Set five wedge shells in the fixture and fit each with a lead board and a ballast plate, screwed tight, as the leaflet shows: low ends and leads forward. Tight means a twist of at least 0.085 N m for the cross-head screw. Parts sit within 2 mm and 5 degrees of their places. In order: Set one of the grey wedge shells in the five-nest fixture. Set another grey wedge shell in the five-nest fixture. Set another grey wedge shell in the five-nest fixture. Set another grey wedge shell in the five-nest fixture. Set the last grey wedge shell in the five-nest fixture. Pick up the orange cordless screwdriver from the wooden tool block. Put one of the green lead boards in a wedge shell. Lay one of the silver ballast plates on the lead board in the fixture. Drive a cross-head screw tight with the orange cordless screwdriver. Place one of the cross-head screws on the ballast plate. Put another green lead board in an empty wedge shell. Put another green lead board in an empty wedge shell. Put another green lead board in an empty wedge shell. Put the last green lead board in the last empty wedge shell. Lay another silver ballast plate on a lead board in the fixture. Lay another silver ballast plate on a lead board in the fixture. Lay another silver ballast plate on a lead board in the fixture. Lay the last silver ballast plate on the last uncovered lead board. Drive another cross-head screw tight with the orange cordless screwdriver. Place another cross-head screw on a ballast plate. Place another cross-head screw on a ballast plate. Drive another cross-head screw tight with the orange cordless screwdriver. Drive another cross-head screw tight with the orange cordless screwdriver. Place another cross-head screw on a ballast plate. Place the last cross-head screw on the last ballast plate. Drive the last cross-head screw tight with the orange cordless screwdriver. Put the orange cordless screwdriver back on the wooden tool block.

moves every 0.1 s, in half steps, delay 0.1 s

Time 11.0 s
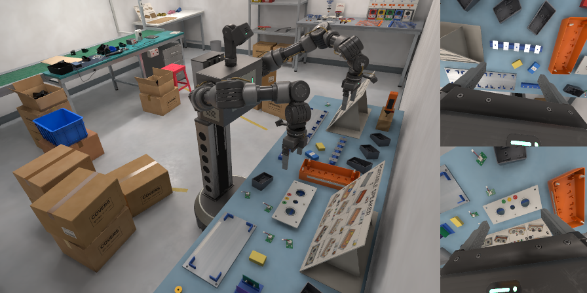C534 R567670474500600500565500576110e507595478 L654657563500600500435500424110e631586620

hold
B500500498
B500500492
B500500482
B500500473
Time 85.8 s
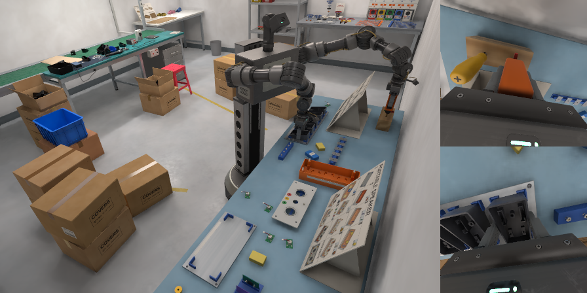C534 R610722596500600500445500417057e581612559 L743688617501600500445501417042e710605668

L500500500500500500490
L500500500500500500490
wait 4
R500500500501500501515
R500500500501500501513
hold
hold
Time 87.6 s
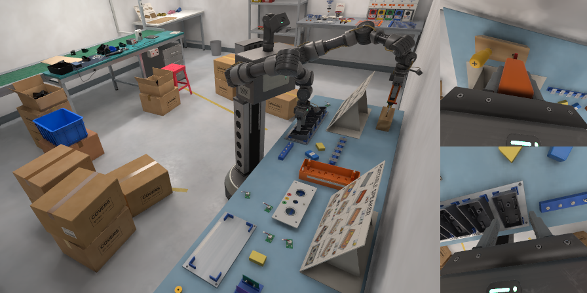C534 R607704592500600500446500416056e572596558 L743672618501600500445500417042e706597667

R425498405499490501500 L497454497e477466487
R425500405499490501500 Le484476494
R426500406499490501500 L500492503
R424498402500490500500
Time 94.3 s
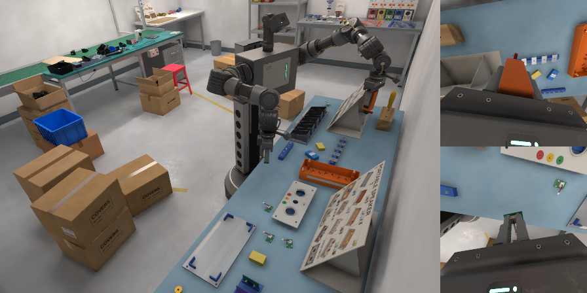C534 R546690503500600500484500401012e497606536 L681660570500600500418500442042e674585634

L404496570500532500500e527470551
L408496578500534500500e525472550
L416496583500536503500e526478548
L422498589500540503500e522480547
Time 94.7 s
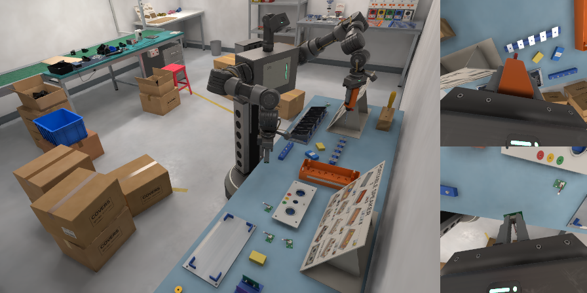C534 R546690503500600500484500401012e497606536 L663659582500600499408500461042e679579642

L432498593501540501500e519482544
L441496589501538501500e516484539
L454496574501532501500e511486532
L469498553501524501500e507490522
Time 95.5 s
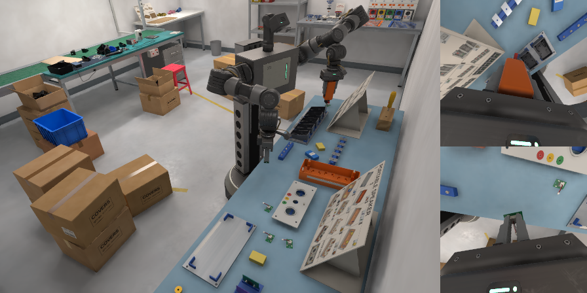C534 R546690503500600500484500401012e497606536 L645659605499600500400499496042e683574654

hold
B500500503
B500500511
B500500523
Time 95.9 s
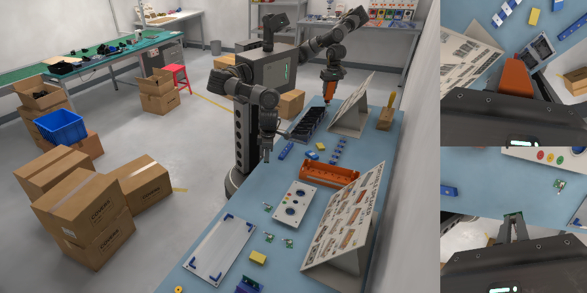C534 R546689503500600500484500401012e497606536 L645659606500600500400500496042e684574654

R504498501 B500500536
L504498504 B500500547
B500500558
R501500501 B500500567
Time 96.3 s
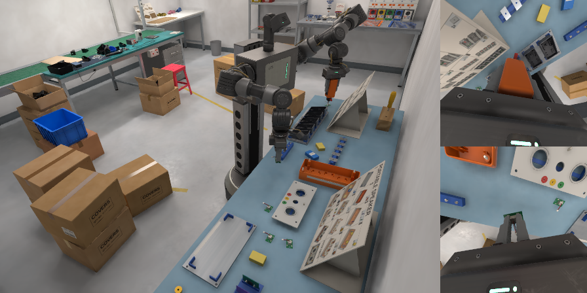C534 R563689503500600500494500400012e511606531 L651659613500600500401500487042e685574665

R501500502 B500500574
B500500577
R501498502 B500500580
L499498503 B500500583
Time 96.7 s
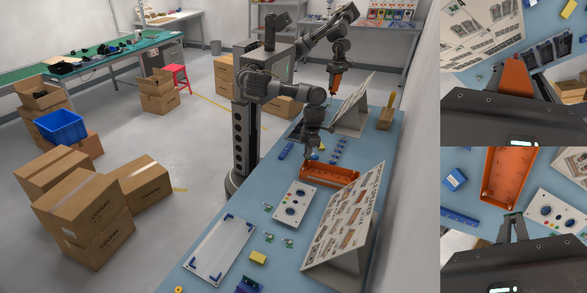C534 R598690507500600500514500401012e541606524 L662659633500600499406499467042e685574691

R501498502 B500500580
B500500576
B500500572
B500500564
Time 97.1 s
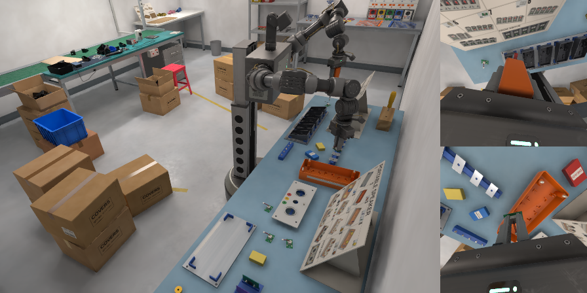C534 R636689520500600500536500407012e577606524 L669659658500600499416499446042e678574719

R498500499 L498496499 B500500556
B500500545
R496500499 B500500532
L497498496 B500500520
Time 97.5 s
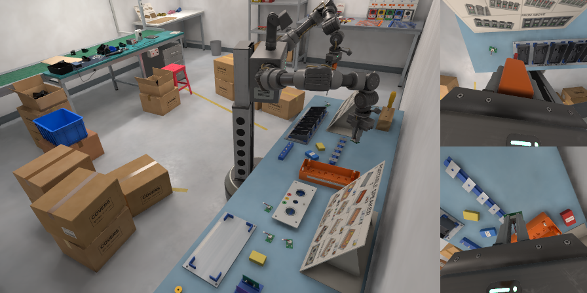C534 R660689534500600500551500414012e602606528 L670659676500600499425499433042e669574738

R496500497 B499500510
L500498496 B492500506
B479500511
R494496501 B465500519
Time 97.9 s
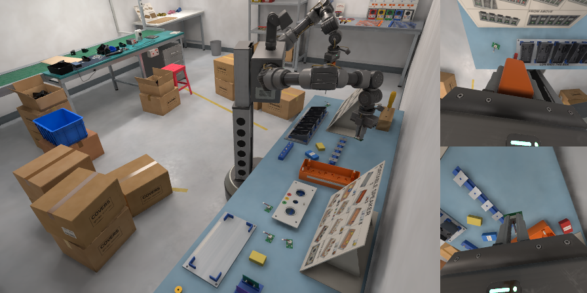C534 R665690538500600500555500416012e606606530 L670660680500600499428499430042e666574742

R490492505 B453499526
B444499532
R498496504 B438498536
B436498537
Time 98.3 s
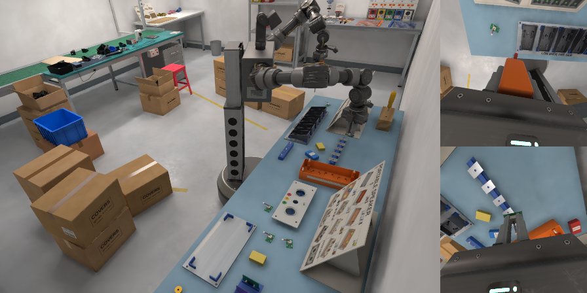C534 R656690550500600500560500420012e598606537 L651659691500600499433499426042e643574753

L500498498 B436498536
B439498533
B446499530
B457499523
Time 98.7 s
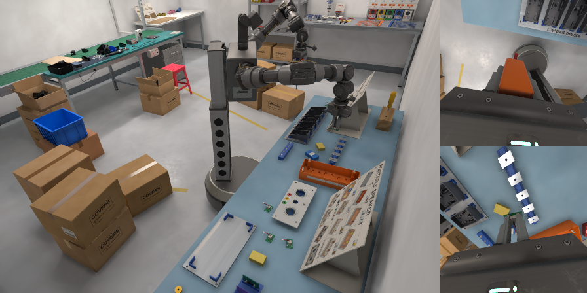C534 R643689565500600500568500427012e587606547 L624659706500600499441499419042e610574766

B470499516
R506506497 B483500510
hold
hold
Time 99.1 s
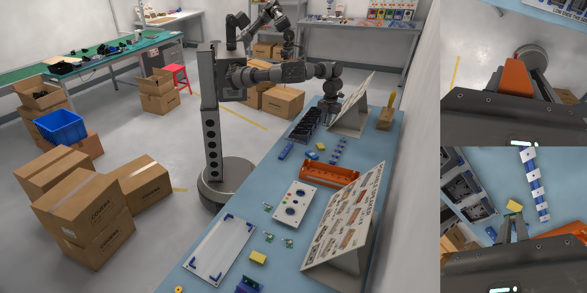C534 R635689573500600500572499430012e581606552 L608659712501600499446500416042e591574772

R502502498
hold
L496496500
hold
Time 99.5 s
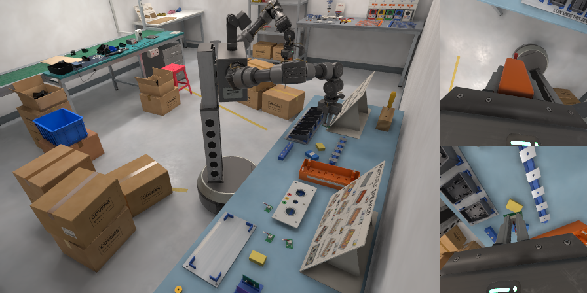C534 R636690572500600500572500430012e580606551 L609659712500600499446499416042e591574771

hold
R502500502500502500500
R504502521500508500500
R505504545500516500500e518492520
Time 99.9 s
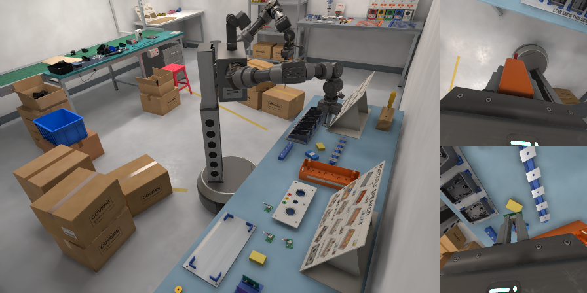C534 R636690572500600500571500430012e580606551 L609659712500600499445500416042e591574771

R509508576500528500500e532486538
R514510596500538500500e541490547
R517514611500544500500
R516514617500544500500
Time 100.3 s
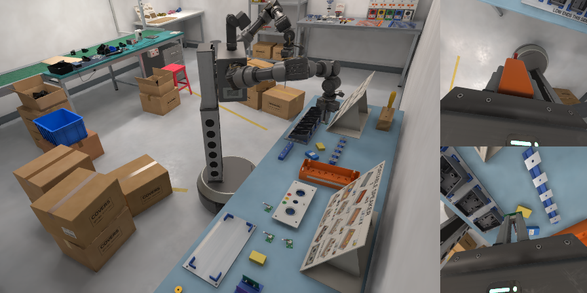C534 R637691585500600499559500419012e586604558 L608659712500600499445500416042e591574771

R516514615502544500500
R516514617502546498500e552510571
R516514617502546498500e546496580
R516514619500546500500e546494588
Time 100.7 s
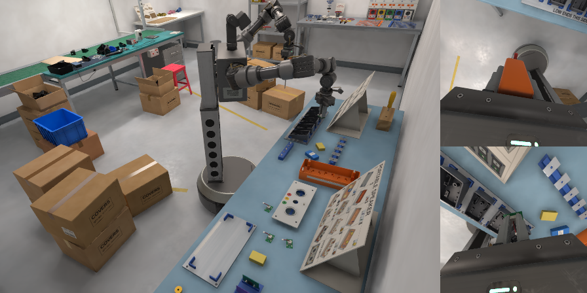C534 R641694607500600500532500405012e596606570 L609659712500600499445500416042e591574771

R516512617500546500500
R516514615500546500500
R516516615500546498500
R516514613500546498500
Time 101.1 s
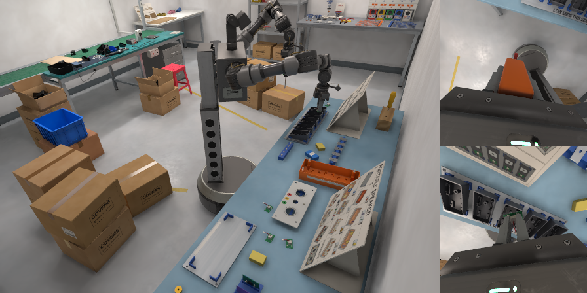C534 R644697630499600500502500400012e605607587 L609659712500600499446500416042e591574771

R516514617500546498500e526512602
R516514617502544500500e520506611
R516514617500546500500e514510613
R516516613500544500500
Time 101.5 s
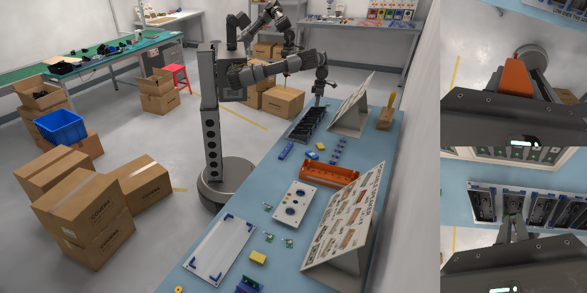C534 R647700651500600500472500404012e610610607 L609659712500600499445500416042e591574771

R513532594500538498500
R509548572500528498500
R505554541500516498500
R502548516
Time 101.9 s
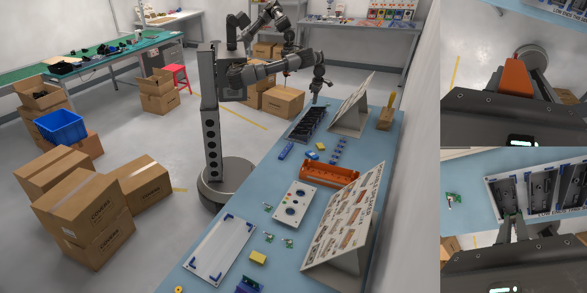C534 R650705671500600500448499415012e612617626 L609659712500600499445499416042e591574771

R502530502502502500500
hold
hold
hold
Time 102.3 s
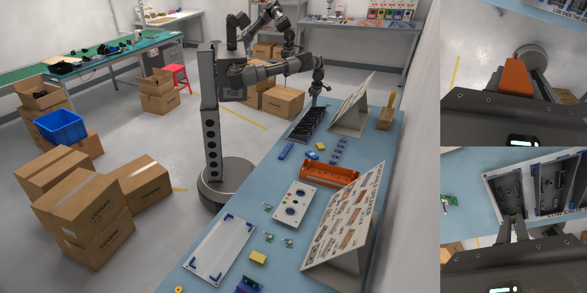C534 R650712673499600500445500416012e613622628 L609659712500600499445500416042e591574771

R498512500
R498524498
R498532498498498498500
R500526498
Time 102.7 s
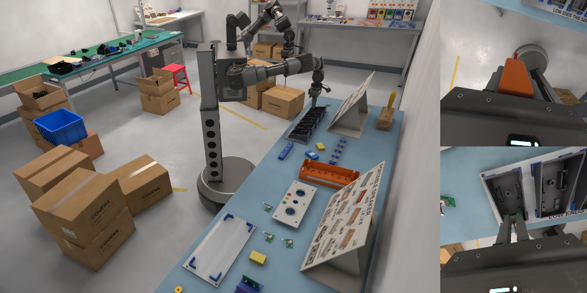C534 R650715673499600500445500416012e613624628 L609659712500600499445500416042e591574771

R500520500
R500516500
hold
R500506500
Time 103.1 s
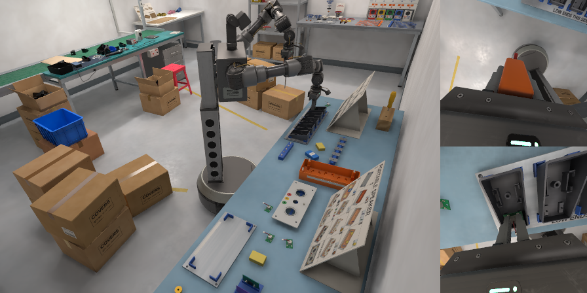C534 R650719672500600500446500416012e613626629 L609659712500600499445500416042e591574771

R500502500
hold
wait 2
R500498500500500500514
R500498500500500500509
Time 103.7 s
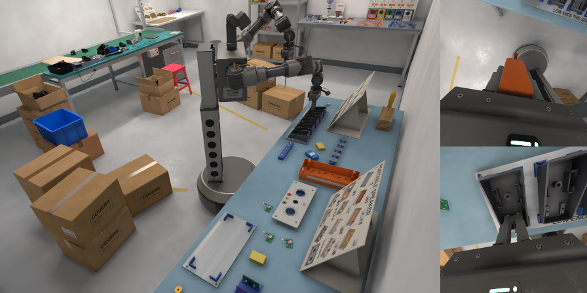C534 R650720673500600500446500416012e613627629 L609659712500600499445500416042e591574771

hold
R498500500
R498488500
R498468500
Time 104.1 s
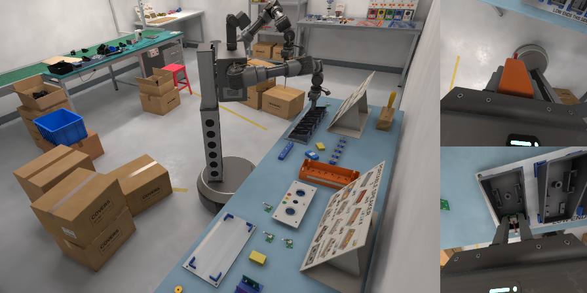C534 R650720673500600500446500416021e613627629 L609659712500600499445500416042e591574771

R499438496500500500519
R498412488
R497412459
R493442423
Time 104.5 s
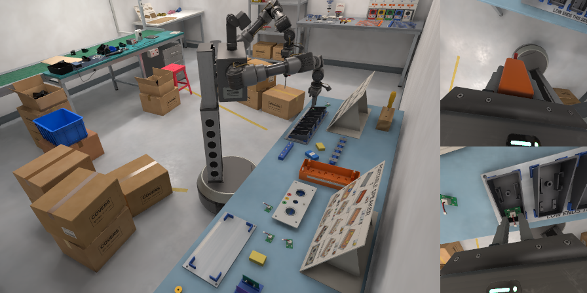C534 R650709672500600500446500416021e613620627 L609659712500600499445499416042e591574771

R489476390e493470392
R489494376e488480382
R489498376e484486387
R489500376e479492391
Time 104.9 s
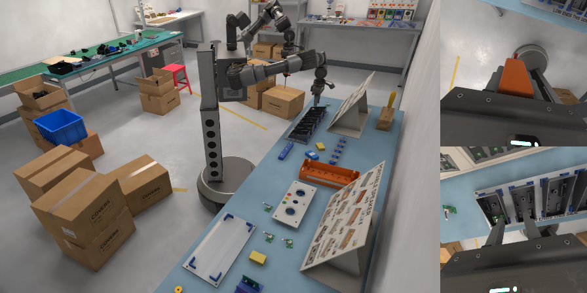C534 R648702654501600500446500416040e611613609 L609659712500600499445499416042e591574771

R489498378500502500500e475496396
R489500378e468494399
R487500375
R489500378
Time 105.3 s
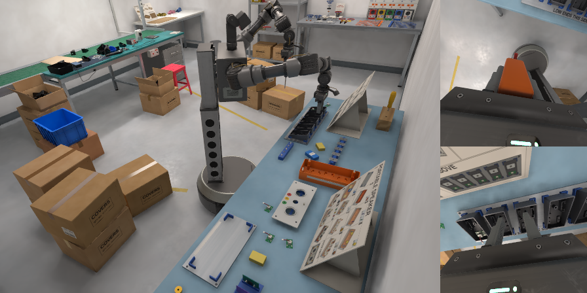C534 R646702630501600500445500416040e606612588 L609659712500600499446499416042e591574771

R489498378
R489500378
R489500376
R489500376
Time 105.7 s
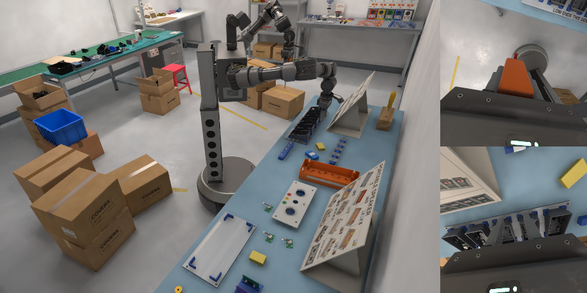C534 R644702607501600500446501416040e598612571 L609659712500600499445499416042e591574771

R489498376e455496440
R489498380
R489498380
R489500378
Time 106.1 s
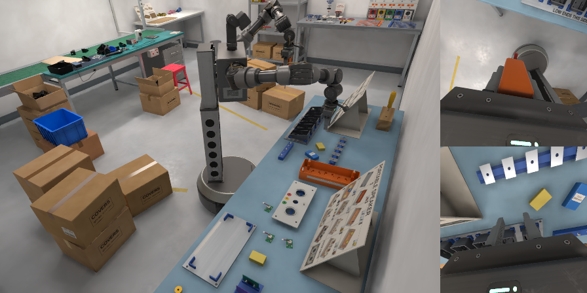C534 R642702583501600500446500416040e590612559 L609659711500600499445500416042e591574771

R489500378
R489500376
R489500380
R489504380e484502484
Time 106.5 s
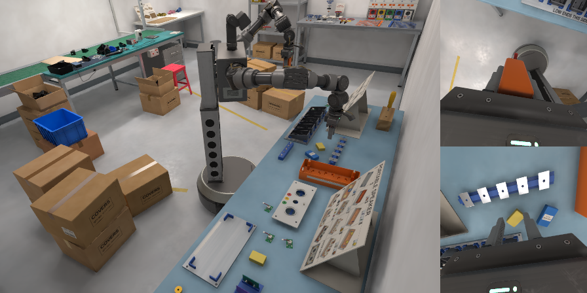C534 R640702559501600501446501416040e582614550 L609659712500600499445500416042e591574771

R490520398e492518487
R493544423498502500500e501540490
R495564457e507554493
R498564482e508548497
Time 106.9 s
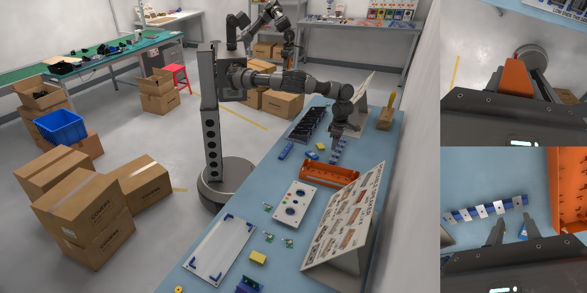C534 R638705539500600500445501416040e580617547 L608659712500600499445500416042e591574771

R500544496500500500500e506536499
R500520502
hold
hold
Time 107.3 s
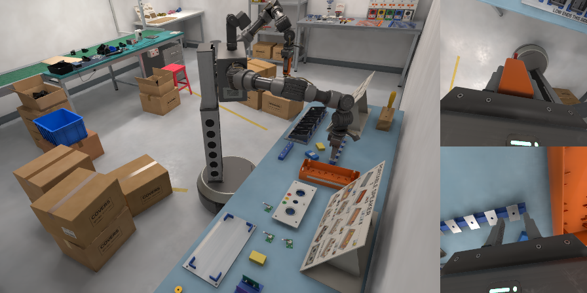C534 R638715537500600500445500417040e581625547 L609659712500600499445500416042e591574771

hold
R502516498
R502530498
R502534498500498500500
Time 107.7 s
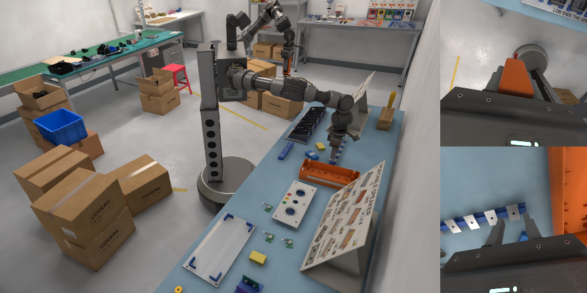C534 R638716537500600500445500417040e581625547 L609659712500600499445500416042e591574771

R502524498
R500516500
hold
R500502502
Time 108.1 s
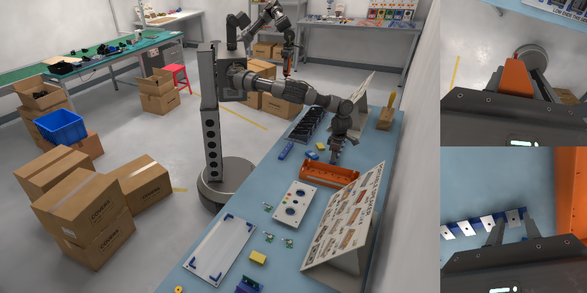C534 R639721537500600500446500416040e582628548 L609659712500600499445500416042e591574771

hold
R500500500500500500474
hold
R498500500
hold
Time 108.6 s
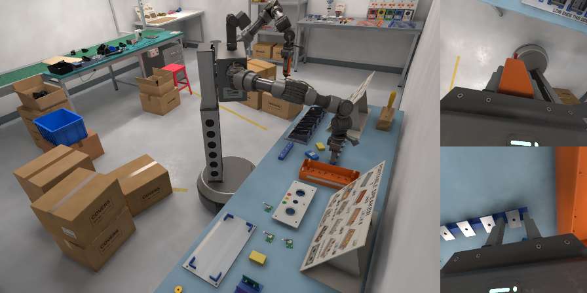C534 R639721537500600500446500416033e583629548 L609659712500600499445500416042e591574771

hold
R500500500
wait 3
R500482500
R500462500
R500432502
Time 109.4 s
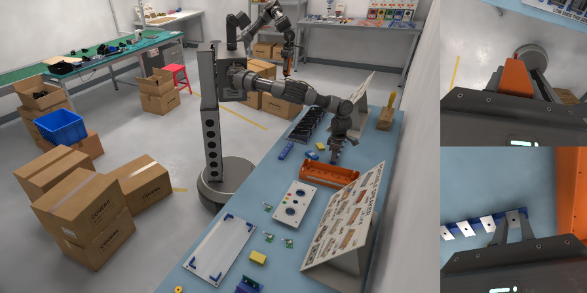C534 R639721537500600500446500416025e582628548 L609659712500600499445500416042e591574771

R499416508498498500500
R502416536498488500500
R504434569500476502500
R506462597500466502500
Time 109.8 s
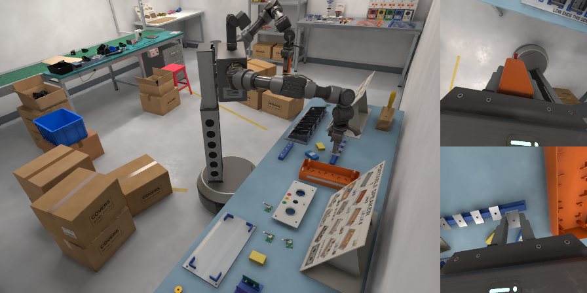C534 R639707539501600499448500415025e580620547 L609659712500600499445500416042e591574771

R508482614500460502500
R507494620500456500500
R507494620502456500500e528482532
R508494618502458500500e534482538
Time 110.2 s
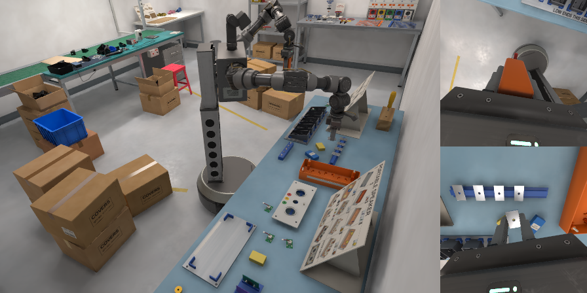C534 R640702559500600499471499404025e583616550 L609659712500600499445500416042e591574771

R507494620502458500500e537482545
R509494622502456500500
R510494618500458500500
R512494618500458500500
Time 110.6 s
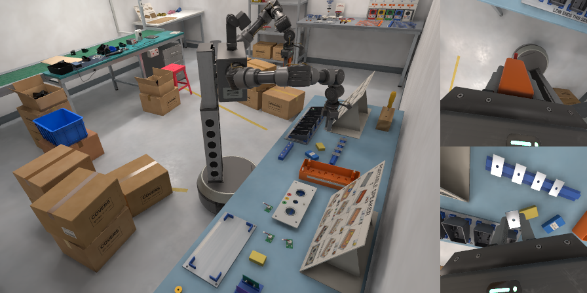C534 R642701582500600499499499400025e589612558 L609659712500600499445500416042e591575771

R516496619500458500500
R518498619502458502500
R522502620502460500500
R524504618500462500500
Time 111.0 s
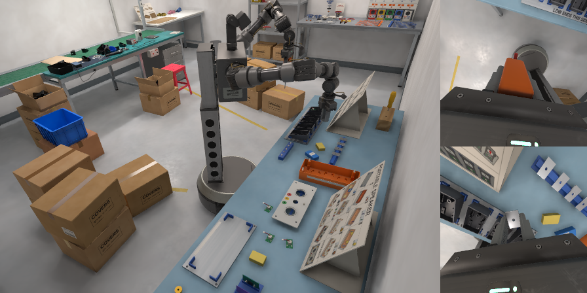C534 R645700605500600499527499404025e598611571 L609659712500600499445500416042e591574771

R528506616500462500500
R528506616500460500500e539498606
R530506615500462500500e531496607
R532506617500460498500
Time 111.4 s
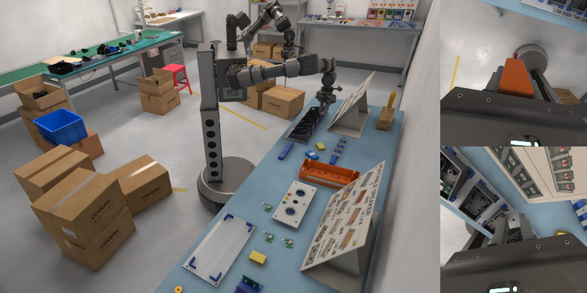C534 R650701627499600499551500414025e607611590 L609659712500600499445500416042e591574771

R530506615500462500500
R530504615500462500500
R528506612500462500500
R524520598500466498500
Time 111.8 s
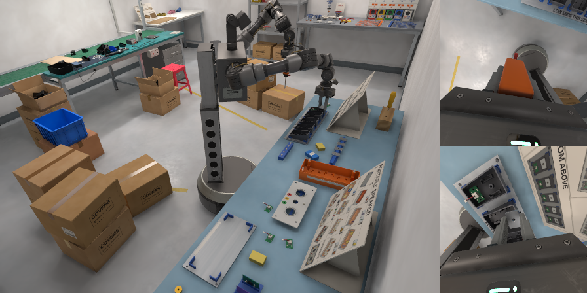C534 R656702650499600499572500430025e611612613 L609659712500600499445500416042e591574771

R520538581502474498500
R512548548502484498500
R506546519
R502530500
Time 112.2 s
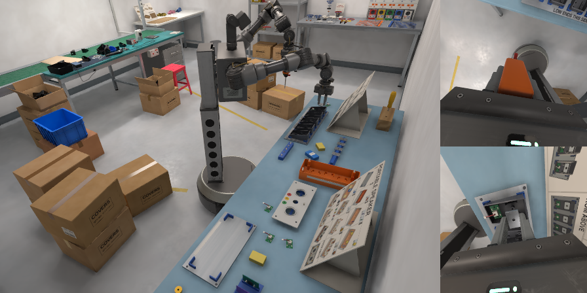C534 R660708666500600500583500444025e612619631 L609659712500600499446499416042e591574771

R500512498
hold
hold
hold
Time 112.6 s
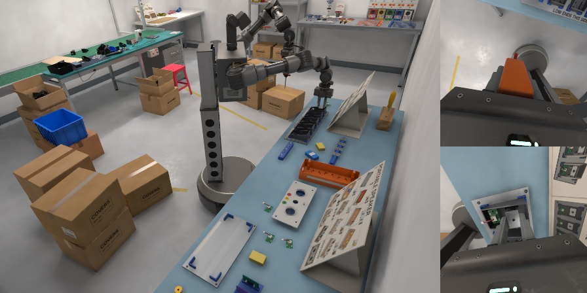C534 R660712666500600500584500445025e612621631 L609659712500600499445500416042e591574771

R498512500
R496522500
R496528501498498500500
R498524502
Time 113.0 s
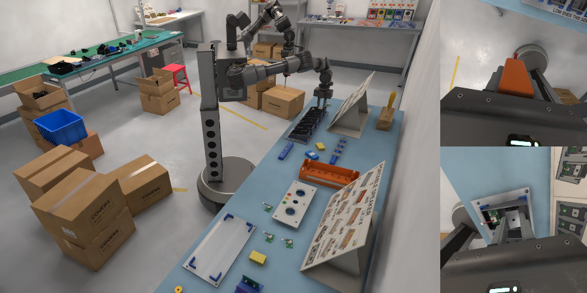C534 R660714666500600500584500445025e612623631 L609659712500600499445500416042e591574771

R500520502
R500514498
R498510498
hold
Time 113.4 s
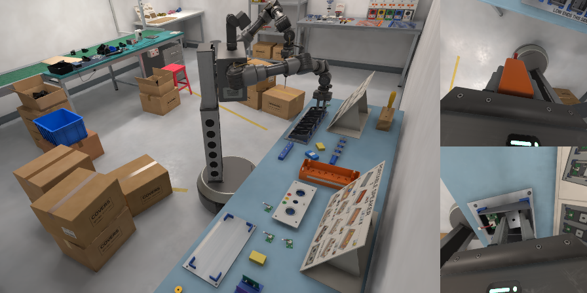C534 R660718666500600499584499446025e613625632 L609659712500600499445499416042e591574771

hold
hold
R500500500500500502514
R500498500500500502507
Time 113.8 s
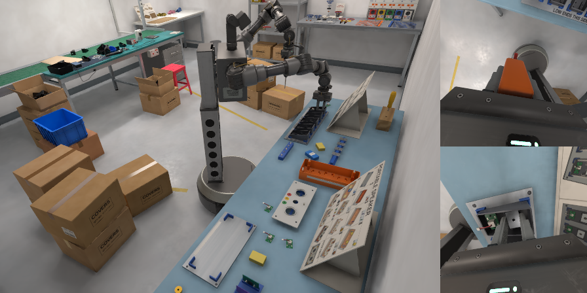C534 R660719666500600499584499446025e613626632 L609659712500600499445500416042e591574771

R500480500
R498456498500500498489
R495424491
R484412480502500500500
